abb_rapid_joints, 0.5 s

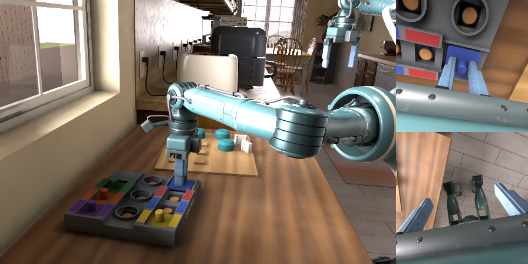R joints 146 12 -116 75 -35 98 -127, 414 -47 298, 0 0 -100, 0 -100 0, 110. L joints 72 119 -72 101 99 -91 39, 210 611 45, 0 0 -100, 82 -58 0, 23. Torso joints 245. Base. Camera -530 900 416, 87 -39 -30, -39 -92 4
T_ROB_R: MoveAbsJ [146.4,12.1,-116.0,74.8,-35.4,97.5,-126.9], vmax, fine, tool0;
T_ROB_R: g_MoveTo 110.0;
T_ROB_L: MoveAbsJ [71.7,118.5,-71.5,101.5,98.6,-90.6,39.1], vmax, fine, tool0;
T_ROB_L: g_MoveTo 22.8;
Set_torso [245.0];
Set_base [0.0,0.0,0.0];

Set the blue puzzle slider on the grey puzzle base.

T_ROB_L: MoveAbsJ [72.2,122.4,-73.6,98.8,99.2,-89.7,32.5], vmax, fine, tool0;
